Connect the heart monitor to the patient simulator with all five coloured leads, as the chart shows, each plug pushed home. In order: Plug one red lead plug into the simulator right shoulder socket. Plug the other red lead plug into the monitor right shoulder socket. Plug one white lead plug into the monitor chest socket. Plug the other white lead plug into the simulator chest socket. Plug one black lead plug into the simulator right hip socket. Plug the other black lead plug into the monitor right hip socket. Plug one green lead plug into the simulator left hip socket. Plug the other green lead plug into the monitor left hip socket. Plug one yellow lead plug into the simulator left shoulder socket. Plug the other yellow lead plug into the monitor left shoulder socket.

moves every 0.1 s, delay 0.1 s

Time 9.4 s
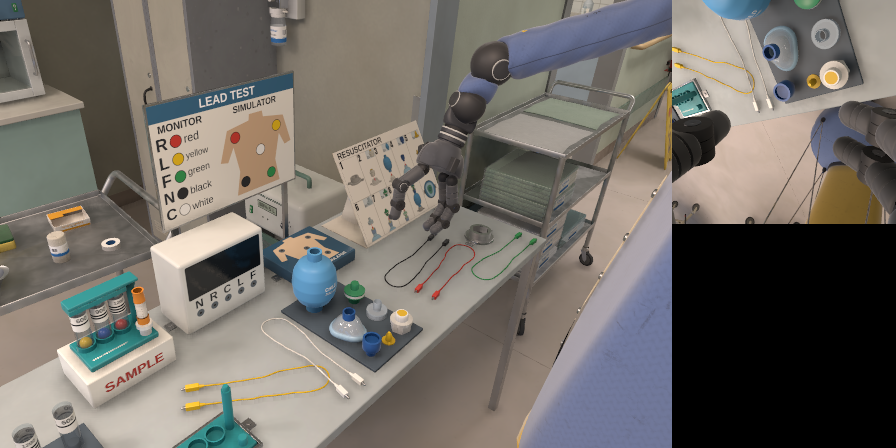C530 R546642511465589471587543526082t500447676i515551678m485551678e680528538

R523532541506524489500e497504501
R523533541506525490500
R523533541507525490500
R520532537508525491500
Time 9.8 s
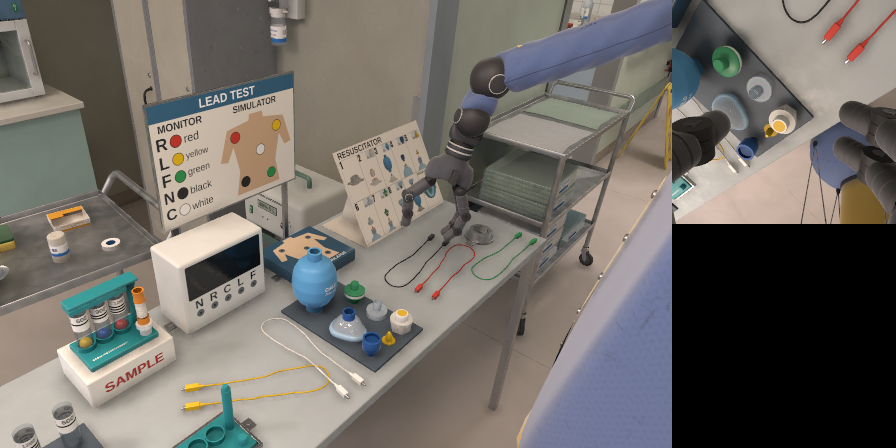C530 R558657530473596488596526495082t500447676i515551678m485551678e681531538

R516531530508526493500
R509525518508525495500
R503518507508521496500e486518506
R499509500506513497500e490519505
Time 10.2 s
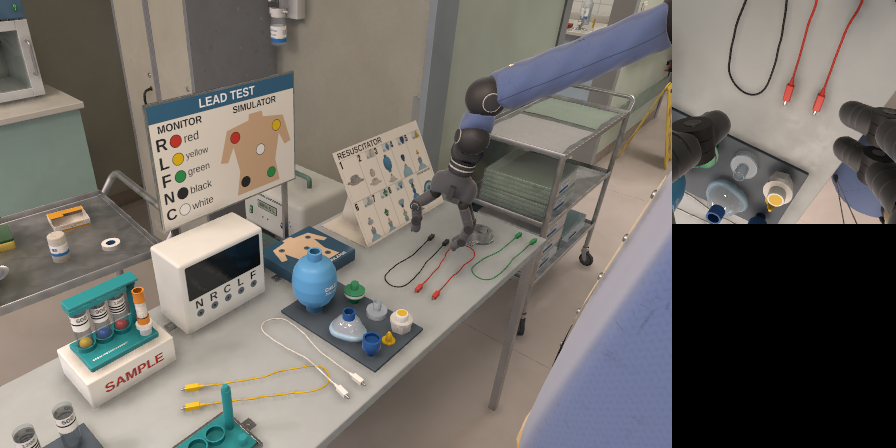C530 R566670543483598505590518461082t500447676i515551678m485551678e677535540

R498503498
R498499498502501500500
hold
Rt500502500i500498500m500498500
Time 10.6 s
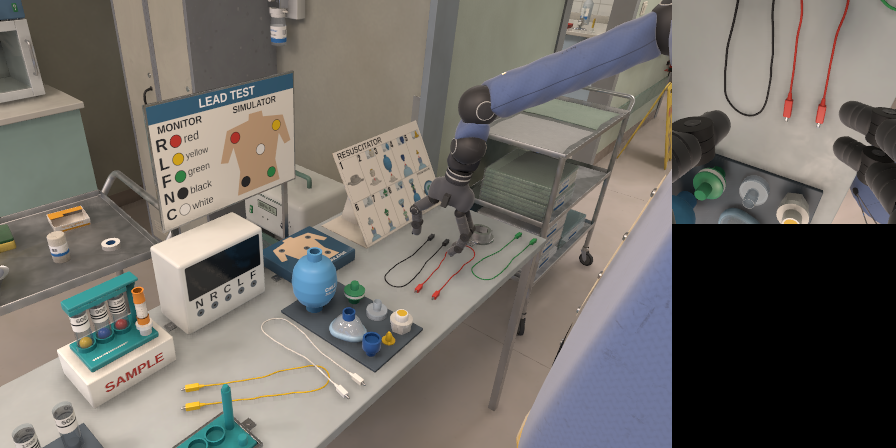C530 R566673544486598512585518451082t500447676i515551678m485551678e674540541

R498506499498500500500t500510493i500490492m500490492e498510501
R495517499496499499500t500512489i500488489m500488489e498520502
R493529500493499499500t500512487i500487484m500487484e490523504
R491536500491499500500t500512488i500488489m500488489
